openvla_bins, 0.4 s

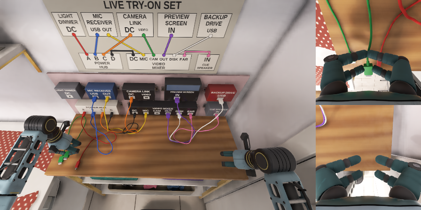R 317 230 577, 1 36 93, 100 2 -1, 26, tips 19 -21 110, 19 21 109, -19 21 109, -19 -21 109. L -411 218 644, 0 67 74, 100 2 -1, 0, tips 19 4 110, 19 -8 110, -19 -15 108, -19 15 108. Base. Head 0 49. Camera 670, 0 -66 -75

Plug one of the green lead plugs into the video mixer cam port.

128 128 128 128 128 128 59 128 128 128 128 128 128 128 128 128 128 128 128 169 103 85 142 185 181 0 128 127 126 128 130 126 128 130 126 128 126 126 128 128 128 128 128
